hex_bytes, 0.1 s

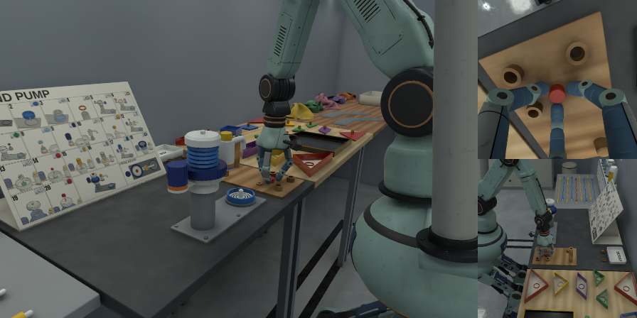R 105 350 911, 0 100 0, -99 0 -12, 27, tips 0 -21 147, 19 11 147, -19 11 147. Base. Camera 376, 1 31 95, 100 -4 0

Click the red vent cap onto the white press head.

800800800800800800DD480081E8007EE7F080181A7FE801800800800
